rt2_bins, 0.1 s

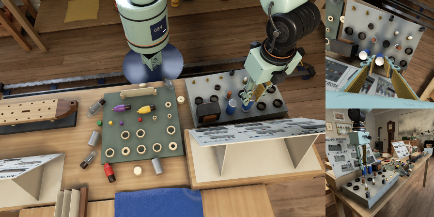R 843 -151 153, 0 -1 -100, 41 91 -1, 33. Base. Camera 963 -644 880, -39 27 -88, 68 73 -8

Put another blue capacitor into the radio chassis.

0 128 128 128 128 128 128 255 128 128 128
